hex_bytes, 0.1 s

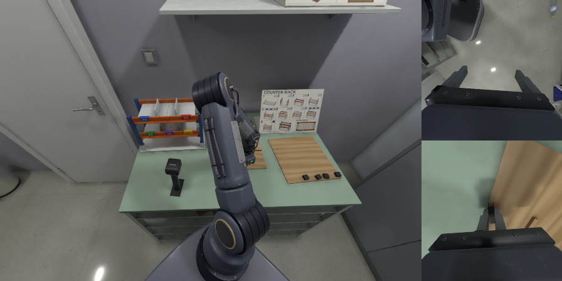R 159 720 473, 0 100 0, -41 0 91, 12. L -396 491 -307, 0 100 0, -43 0 -91, 110. Base. Head -45 48. Camera 743, 0 75 67, 100 0 0

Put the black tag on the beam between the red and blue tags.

7FF8037DE800800800FFF800800800800800800000800800800800800
